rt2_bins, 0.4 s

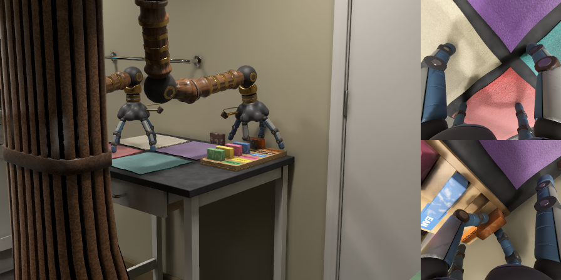R 702 -172 866, 27 1 -96, 96 4 27, 17, tips 0 -20 177, 129 0 171, 0 16 175, -115 0 177. L 428 253 843, 0 0 -100, 0 -100 0, 195, tips 0 110 179, 110 0 179, 0 -110 179, -110 0 179. Base. Camera -1085 -1470 1327, 74 64 -20, 65 -76 0

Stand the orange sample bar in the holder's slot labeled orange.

0 127 128 128 128 125 128 226 128 119 132 128 128 128 128 137 132 128 128 128 128 128 128 128 128 128 0 128 128 128 128 128 128 128 128 128 128 128 128 128 128 128
